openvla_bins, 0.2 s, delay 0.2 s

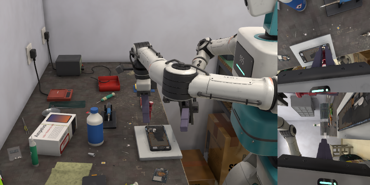R 156 120 1114, -19 45 -87, 15 89 42, 0. L 29 95 1205, 7 91 40, 5 -40 91, 11. Base. Camera 646, 1 -91 -41

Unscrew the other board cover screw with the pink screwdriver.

128 128 128 128 128 128 0 129 128 127 130 45 92 0 128 128 128
